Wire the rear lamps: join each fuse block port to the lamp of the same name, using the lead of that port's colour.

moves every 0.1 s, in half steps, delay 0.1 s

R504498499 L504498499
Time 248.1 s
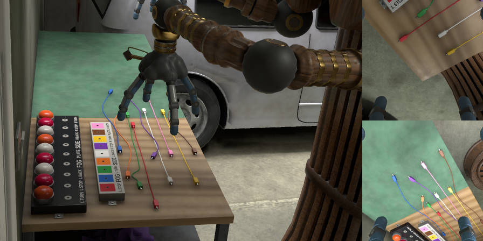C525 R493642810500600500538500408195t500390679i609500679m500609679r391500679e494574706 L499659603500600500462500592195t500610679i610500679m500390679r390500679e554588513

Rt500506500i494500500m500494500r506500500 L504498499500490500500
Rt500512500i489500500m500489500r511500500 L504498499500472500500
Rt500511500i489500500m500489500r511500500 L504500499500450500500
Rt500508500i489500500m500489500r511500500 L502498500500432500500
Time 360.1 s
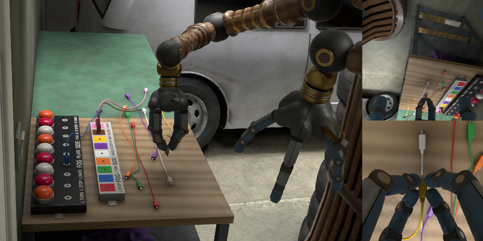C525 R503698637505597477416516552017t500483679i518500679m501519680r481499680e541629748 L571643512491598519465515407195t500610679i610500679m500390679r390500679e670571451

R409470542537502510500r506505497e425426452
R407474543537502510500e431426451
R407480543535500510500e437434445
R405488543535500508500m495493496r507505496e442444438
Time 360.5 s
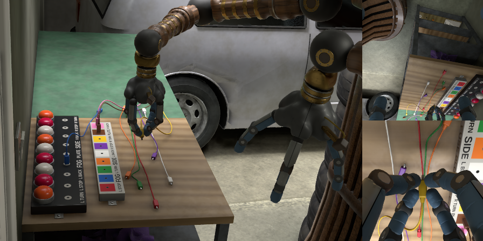C525 R482692647499600504416497554017t500483679i518500679m501519680r481499680e527613738 L571643512491598519465515407195t500610679i610500679m500390679r390500679e670571451

R405498543537500510500m494493496e447454433
R405508541537500510500r507506496e452464427
R413526539537500510500m494493496e457478422
R424542537537500510500r508506496e462496417
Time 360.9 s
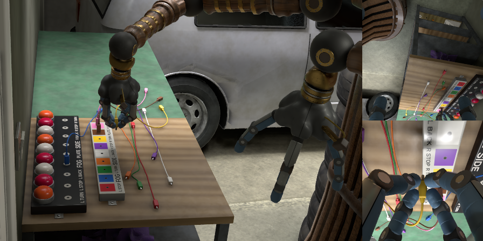C525 R461694657494595531417478551017t500483679i518500679m501519679r481499679e516605723 L571643512491598519465515407195t500610679i610500679m500390679r390500679e670571451

R448554525535500510500m493492496e467510413
R471554515533498511500r508507496
R489544507527498508500
R501530504517500504500r509507496
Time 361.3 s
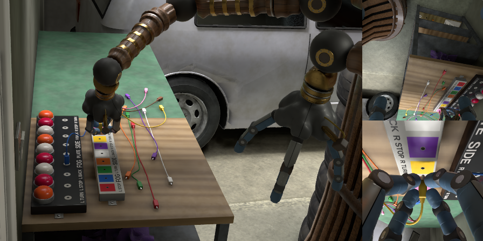C525 R452704660489584553418462544017t500483679i518500679m501519679r481499679e511608707 L571643511491598519465515407195t500610679i610500679m500390679r390500679e670571451

R505516505509500502500m493491496
hold
Rm492491495r509507495
hold
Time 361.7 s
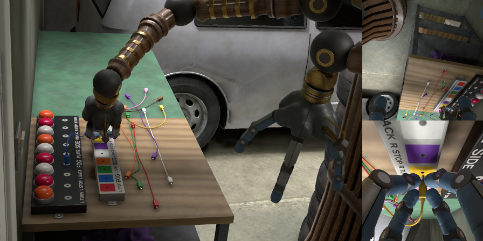C525 R452706661489582556419460542017t500483679i518500679m501519680r481499680e510609705 L571643512491598519465515407195t500610679i610500679m500390679r390500679e670571451

Rm492490495r510508495
Rr510508495
R501502506
R501506512500500502500
R501506514m492489494r511508494
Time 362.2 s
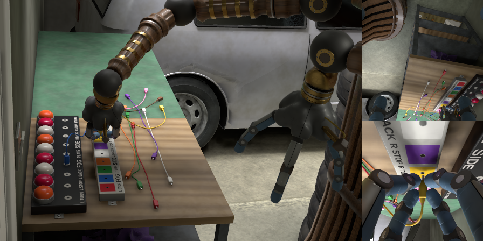C525 R452706661488582556419460542017t500483679i518500679m501519679r481499679e510609705 L571643511491598519465515407195t500610679i610500679m500390679r390500679e670571451

R500506510m491489494
R499506506
R501506506
R501506506m491488494
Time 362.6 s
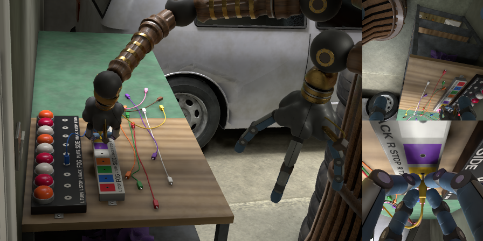C525 R452708663488582556419459542017t500483679i518500679m501519679r481499679e511610706 L571643512491598519465515407195t500610679i610500679m500390679r390500679e670571451

R501506504r512509494
R502504501496500499500
R504502499491500498500
R503502497487500497500m491487493r513509493
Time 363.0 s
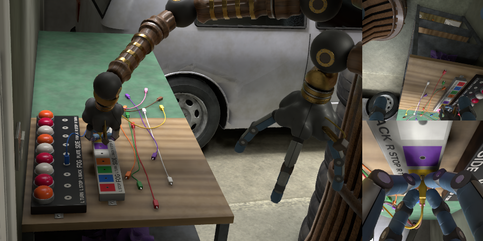C525 R452709663488583555419460543017t500483679i518500679m500519680r481500680e511611707 L571643511491598519465515407195t500610679i610500679m500390679r390500679e670571451

R502502493483500496500
R503502495476500495500e513502536
R502498500472500494500
R501494506470500493500m491486492r514509492
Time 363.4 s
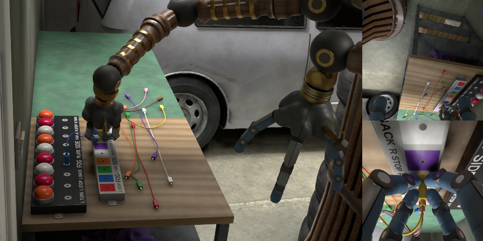C525 R452709661491590543418469548017t500483679i518500679m500519680r481500680e514611715 L571643511491598519465515407195t500610679i610500679m500390679r390500679e670571451

R500494508468500493500
R500496508468500493500
R500496508468500493500r514509492e526514547
R499496506470500495500m490486492e524512541
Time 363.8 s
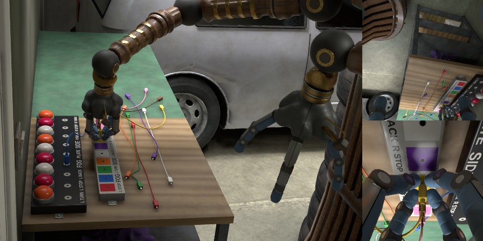C525 R452708661496598521417485553017t500483679i518500679m500519679r481500679e520614727 L571643512491598519465515407195t500610679i610500679m500390679r390500679e670571451

R499496506474500496500r514509492
R501498504483500498500m490485492r515510492
hold
hold
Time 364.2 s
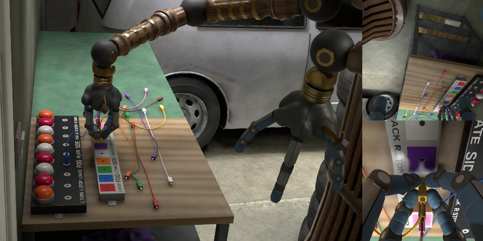C525 R452708662498600505416496555016t500483679i518500679m500519679r481499679e524616732 L571643512491598519465515407195t500610679i610500679m500390679r390500679e670571451

hold
R503500503m490484491r515510491
R503502505
R501502506
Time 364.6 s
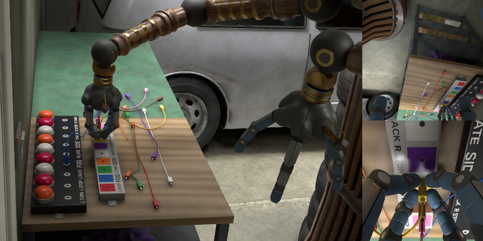C525 R452708662498600505416495555016t500483679i518500679m500519679r481499679e524616733 L571643512491598519465515407195t500610679i610500679m500390679r390500679e670571451

R501502506r515511491
R499504502
Rr515511491
R502504500m489484491
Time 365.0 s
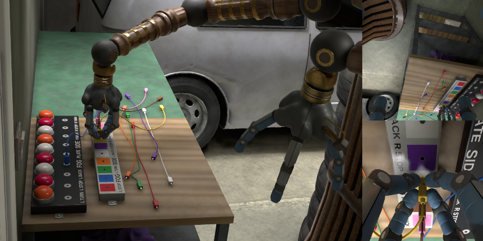C525 R452708662498600505416495555016t500483679i518500679m501519679r482499678e524616732 L571643512491598519465515407195t500610679i610500679m500390679r390500679e670571451

R504506501r515512492
R504506499m489483491
R502506500
R502508500r516512492
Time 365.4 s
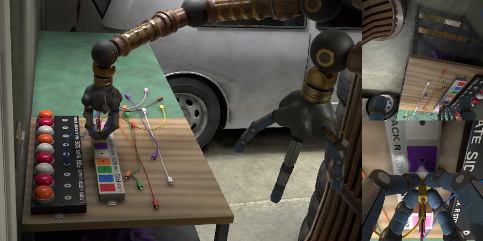C525 R452709662498600506416495555016t500483679i518500679m501519679r482499679e524617732 L571643512491598519465515407195t500610679i610500679m500390679r390500679e670571451

Rm489483490
R502508501
R502510501
Rm488483490r516513491
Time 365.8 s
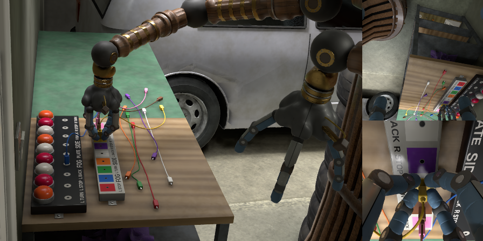C525 R452709662498600506416495555016t500483679i518500679m501518679r482499679e524617732 L571643512491598519465515407195t500610679i610500679m500390679r390500679e670571451

hold
R501504504
R501504504
R501504504r516514491
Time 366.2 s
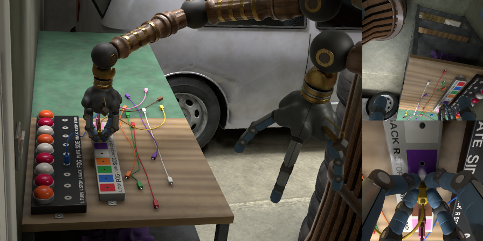C525 R452710661498600505416495555016t500483679i518500679m501518679r482499679e524618732 L571643512491598519465515407195t500610679i610500679m500390679r390500679e670571451

hold
Rm487483490r516514490
hold
hold
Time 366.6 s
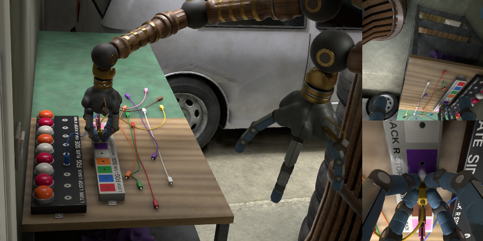C525 R452710662498600505416495555016t500483679i518500679m501518679r482499679e524618732 L571643512491598519465515407195t500610679i610500679m500390679r390500679e670571451

Rr516515490
hold
R501504504
R501506506m486483490r517515490
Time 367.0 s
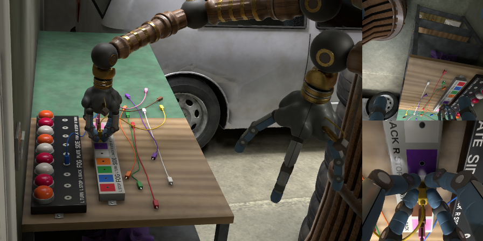C525 R452710662498600505416495555016t500483679i518500679m501518679r482499679e524618732 L571643512491598519465515407195t500610679i610500679m500390679r390500679e670571451

hold
R503508503
Rr517516490
hold
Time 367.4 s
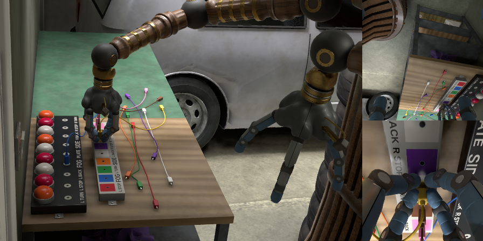C525 R452711662498600505416495555015t500483679i518500679m501518678r481499679e524618732 L571643512491598519465515407195t500610679i610500679m500390679r390500679e670571451

Rm486483491
hold
Rt500497500i503500500m485486491r515516490
R502504500t500491500i509500500m485493491r508516490
R503504495t500486500i514500500m485500492r501516491
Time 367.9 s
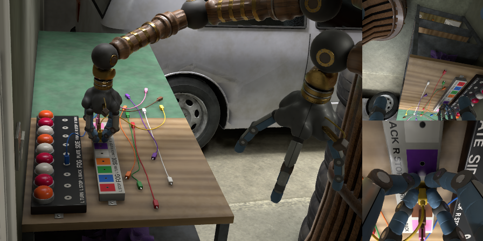C525 R452711661498600505416495555020t500479679i520500679m500519678r480500678e524618732 L571643512491598519465515407195t500610679i610500679m500390679r390500679e670571451

Rt500487500i513500500m486504493r497515492
R502500500i509500500m488504494r497513493
R502498500t500493501i506500500m490503496r498511495
R503496497i505500501m491502498r499507497
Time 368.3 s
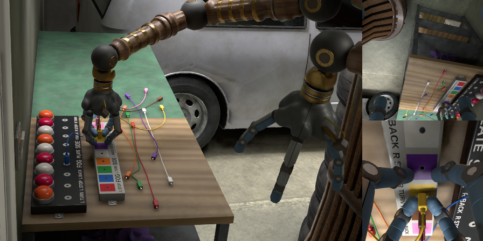C525 R452711660498600505416496555041t500468678i533500678m492529674r470510673e524619731 L571643512491598519465515407195t500610679i610500679m500390679r390500679e670571451

R503496497500500500500t500498501i501500501m501505502r495499502
R502494500t500506498i491500497m508498501r501491502
R502490500t500514495i480500492m509488497r512490498
R503488497t500519491i472500486m507478491r522492491
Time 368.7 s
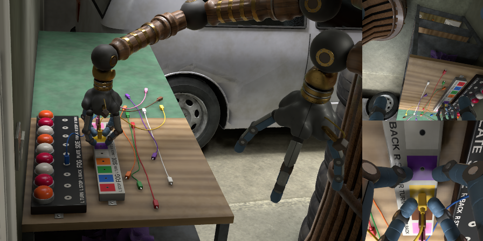C525 R452710660498600505416496555036t500472676i526500676m497528675r470503675e524618731 L571643512491598519465515407195t500610679i610500679m500390679r390500679e670571451

Rt500512494i483500491m503484493r516497493
Rt500487505i517500507m501513507r488499507
hold
Rt500486506
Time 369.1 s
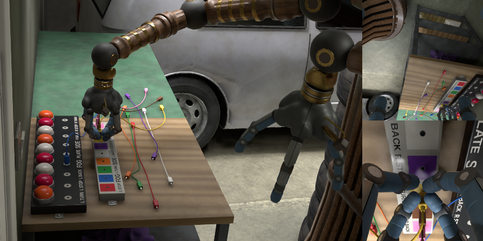C525 R453710659498600505416496555037t500470677i526500676m500528676r472500676e523618731 L571643512491598519465515407195t500610679i610500679m500390679r390500679e670571451

R500496502
R501488504493504498500e501496504
R501474504486510495500e508496515
R501452506481514496500e517496529
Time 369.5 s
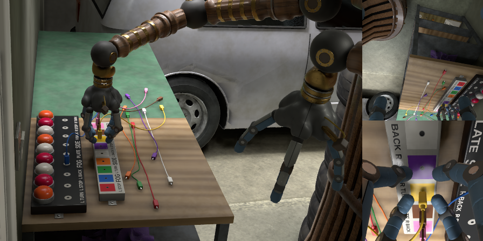C525 R453707659500600500418500558048t500466679i533500678m500534679r466500679e524617733 L571643512491598519465515407195t500610679i610500679m500390679r390500679e670571451

R508432506475516498500e524496540
R523420511472516496500e535496553
R541420517472516496500
R568448525475516498500
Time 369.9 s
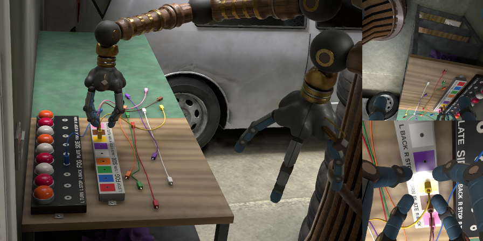C525 R457691660501598481426513566048t500466679i533500678m500534679r466500679e533616745 L571643512491598519465515407195t500610679i610500679m500390679r390500679e670571451

R589484530475516498500e593544580
R598512532473516500500e611560576
R598524532473516500500e625570567
R598532530473516500500e630574553
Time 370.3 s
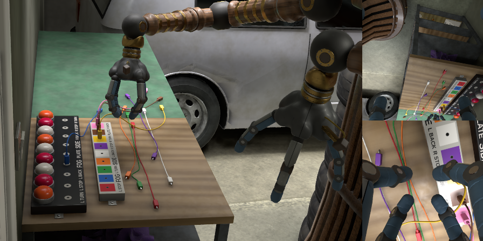C525 R477691666496593463434525571048t500466679i533500678m500534679r466500679e557628762 L571642512491598519465515407195t500610679i610500679m500390679r390500679e670571451

R593534527473516500500e635574540
R589536526474516502500e634554536
R584538525476514502500e623512542
R573538522476514504500e610492537
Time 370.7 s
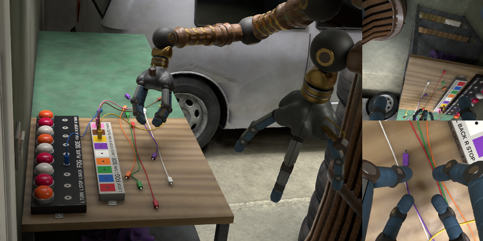C525 R493698671489585449442537572048t500466679i533500678m500534679r466500679e580639769 L571643512491598519465515407195t500610679i610500679m500390679r390500679e670571451

R556536519476516504500e608512519
R536532512480512503500e581524503
R516524506486508503500e543516498
R505514503494504501500e515502501
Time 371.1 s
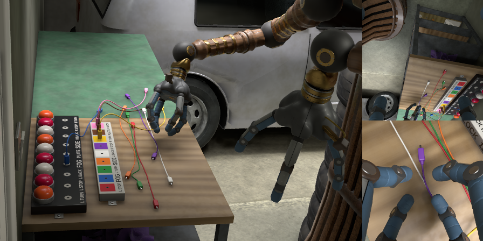C525 R504705673480575437448547571048t500466679i533500678m500534679r466500679e605642773 L571642512491598519465515407195t500610679i610500679m500390679r390500679e669571451

Re502498501
hold
R502498500500500500500
R501498498
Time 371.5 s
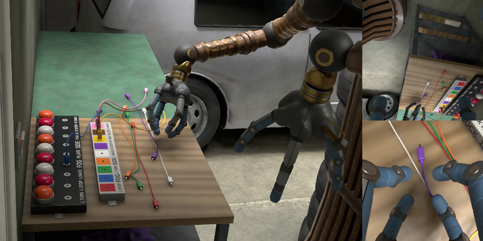C525 R503706673480574436448547571048t500466679i533500678m500534679r466500679e605641773 L570643512491598519465515407195t500610679i610500679m500390679r390500679e669571451

R495506470504494499500
R484514434510488498500
R478520415514484497500
R477522413514484497500e387502467
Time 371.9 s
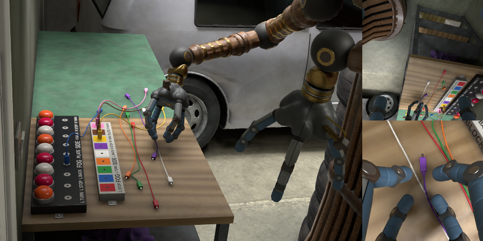C525 R501709662486578439444544570048t500466679i533500678m500534679r466500679e590643770 L571642512491598519465515407195t500610679i610500679m500390679r390500679e669571451

R484522434508490498500e419504470
R495518460
R500512484
R501510496
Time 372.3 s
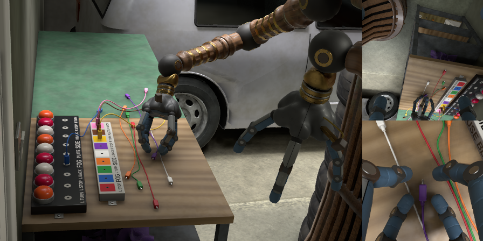C525 R498713651490581442441542569048t500466679i533500678m500534679r466500679e579644765 L571643512491598519465515407195t500610679i610500679m500390679r390500679e670571451

R496508501
R488504503
R484502504
R485500506
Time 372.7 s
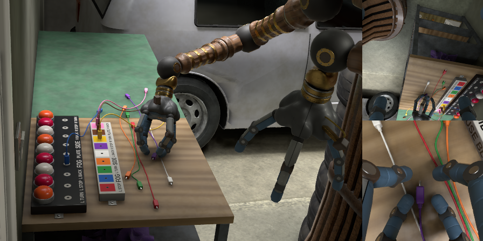C525 R496715652490581442441542569048t500466679i533500678m500534679r466500679e578645764 L571643512491598519465515407195t500610679i610500679m500390679r390500679e670571451

R491498504
hold
hold
hold
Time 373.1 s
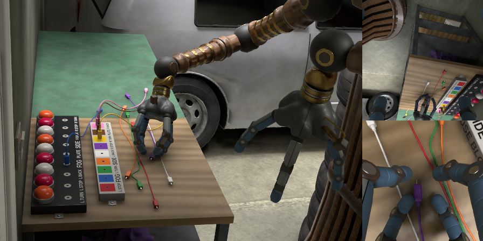C525 R494715652490581442441542569048t500466679i533500678m500534679r466500679e577645764 L571643512491598519465515407195t500610679i610500679m500390679r390500679e670571451

hold
R502500501502498500500t500504500i497500500m500497500r504500500
R503502503t500505500i496500500m500496500r505500500
R505502505i496500500m500495500r505500500
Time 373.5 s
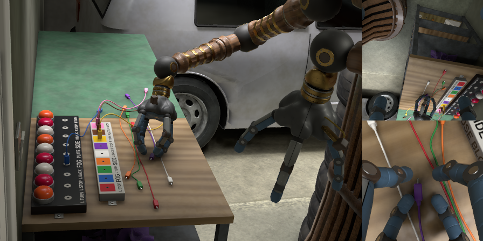C525 R494715652490581442440542569043t500469679i531500679m500532679r469500679e577644764 L571643512491598519465515407195t500610679i610500679m500390679r390500679e670571451

R507504504t500505500i496500500m500495500r505500500
R507504504t500505500i496500500m500495500r505500500
R505506505t500505500i495500500m500495500r506500500
R505506505t500505500i495500500m500495500r506500500
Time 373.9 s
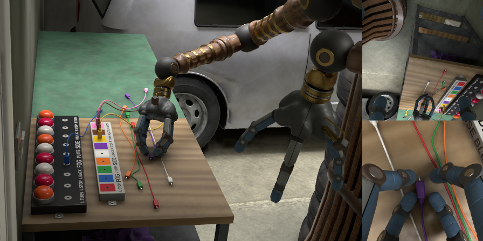C525 R495716653490581442440542569031t500475679i527500679m500526679r474500679e578645764 L571643512491598519465515407195t500610679i610500679m500390679r390500679e670571451

R505506503t500505500i495500500m500495500r506500500
R505506503t500505500i495500500m500495500r506500500
Rt500505500i495500500m500501500r501500500
Rt500505500i495500500r499501500
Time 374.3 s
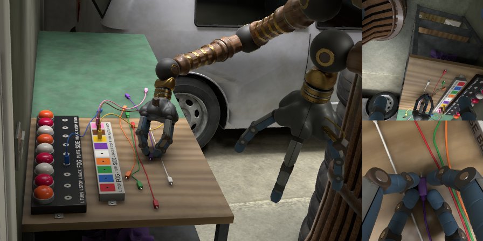C525 R496717654490581442440542569020t500481679i521500679m502521679r481499679e579645764 L571643512491598519465515407195t500610679i610500679m500390679r390500679e670571451

Rt500505500i495500500m498502500
R502502500t500505500i495500500
Rt500505500i494500500m498502501
Rt500505500i494500500
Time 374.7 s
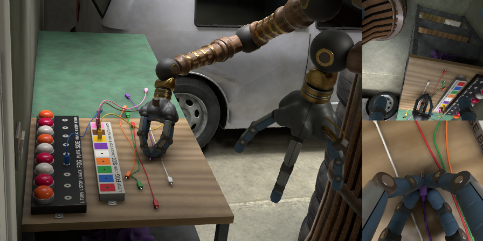C525 R496717654490581442440542569014t500488679i515500679m502522678r481499678e579645764 L571643512491598519465515407195t500610679i610500679m500390679r390500679e670571451

R502500500t500495500i502500500m498496501r502501501
R502492501508500500500t500492499i504500499m497495501
R503482503518500498500m497494501r503502500
R501462506528500495500t500497500
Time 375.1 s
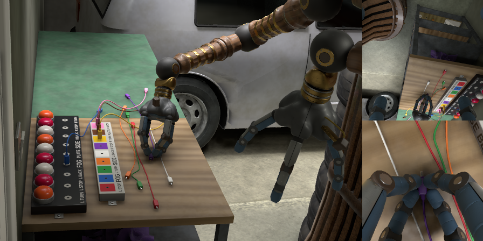C525 R496716654491585448441537571018t500482678i517500679m501520680r480498680e575642764 L571643512491598519465515407195t500610679i610500679m500390679r390500679e670571451

R500446508534498494500t500500501m497495498e418428499
R492434510536498495500t500501500m497495498r504503498e405416490
R481428509535498494500t500501500m497495497e400416479
R463434501535500494500m497495497r505504497e389418459
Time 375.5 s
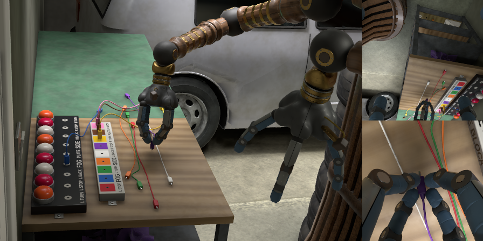C525 R494703657495596471441521578017t500482679i518500679m501519680r480498680e557626763 L571643512491598519465515407195t500610679i610500679m500390679r390500679e670571451

R447444492535500494500m496494497e385422441
R437454486535498494500r505504497e387430424
R432464481535498494500m496494497r506505497e392436409
R429472480534498496500e399442397
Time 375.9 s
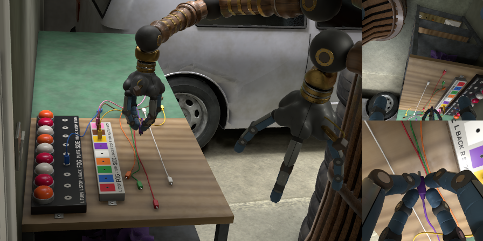C525 R481693655500600497441502581017t500482679i518500679m501519680r480498680e533610747 L570643512491598519465515407195t500610679i610500679m500390679r390500679e670571451

R429476478534500496500e410450390
R429484478536500495500m495494496r507505497e421460383
R427492478536498495500r507506497e428468373
R427506478536498497500m495493496e439482366
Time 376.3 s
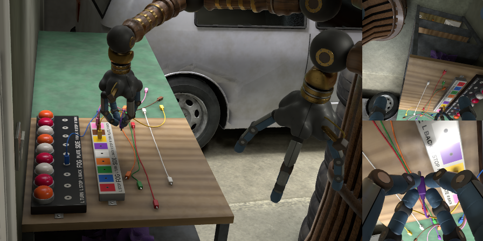C525 R467690652504598520441486579017t500482679i518500679m501519679r481499680e519603730 L571643512491598519465515407195t500610679i610500679m500390679r390500679e670571451

R434522481534498498500r507506496e451498366
R454544486534498498500r508506496e465516371
R473562492536498497500m494492496e478532376
R489564496534498498500e486538382
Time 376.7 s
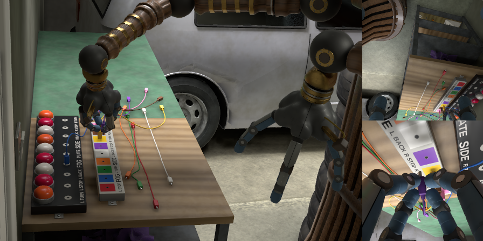C525 R454698648508588548439466572017t500482679i518500679m501519679r481499679e507603695 L571643511491598519465515407195t500610679i610500679m500390679r390500679e670571451

R498554500532498496500r508507496
R501536504526498498500
R503524503518498500500m493491495
Rr509507496
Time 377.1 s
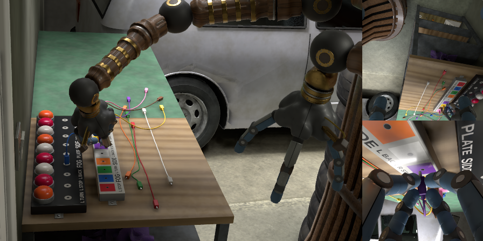C525 R453706648510576564438455563017t500482679i518500679m501519679r481499679e507610678 L571643511491598519465515407195t500610679i610500679m500390679r390500679e670571451

hold
Rm493491495r509507495
hold
Rm492490495r510508495
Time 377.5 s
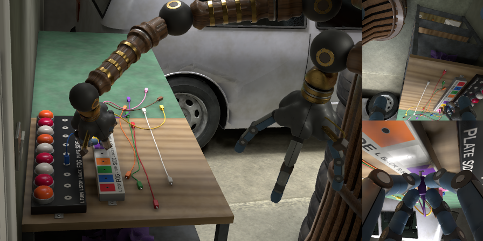C525 R453706649509576565437454563017t500482679i518500679m501519679r481499679e507610678 L571643512491598519465515407195t500610679i610500679m500390679r390500679e670571451

R502500501
R501500506r510508495
R496498511500502500500
R495498514m492489495
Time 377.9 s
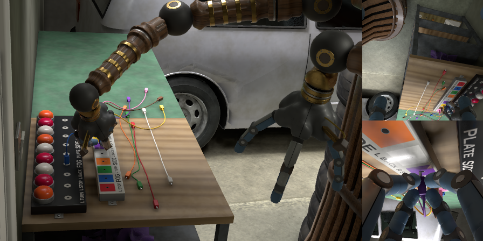C525 R453706649509576565438454563017t500482679i518500679m501519679r481499679e507610678 L571643511491598519465515407195t500610679i610500679m500390679r390500679e670571451

R499502513
R502504510r511509494
R504506507m491489494
R503506505
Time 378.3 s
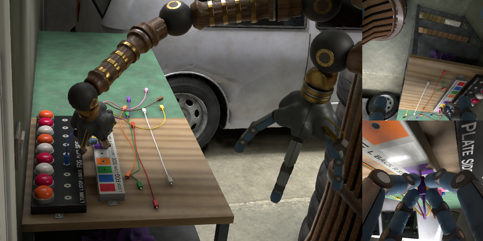C525 R452707651510576565438454563017t500482679i518500679m501519680r481499679e507611679 L571643512491598519465515407195t500610679i610500679m500390679r390500679e670571451

R501506504
R502504501498500500500m491488493r512509493
R503502497492500502500
R502500493486500501500
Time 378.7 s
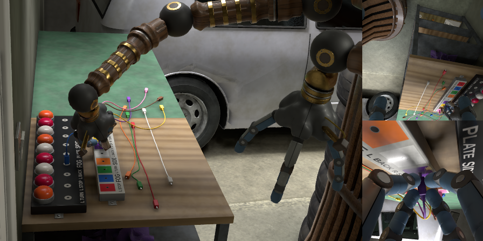C525 R452708651509577563438455564018t500482679i518500679m500520680r481500679e507611680 L571643511491598519465515407195t500610679i610500679m500390679r390500679e670571451

R504500491478500503500m491487493
R504500493472500505500m491486493r513508493
R506496501466500504500r514508493e506490575
R505494505462500505500m491486492
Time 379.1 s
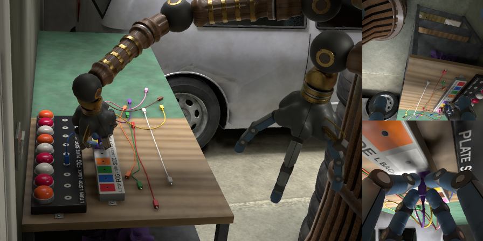C525 R453708648507588547439466572017t500482679i518500679m500519680r480500679e508609693 L571643511491598519465515407195t500610679i610500679m500390679r390500679e670571451

R504492507462500505500m491486492
R504494507462500503500r515508492
R504494507462500505500m491486492
R504496507464502505500e528512575
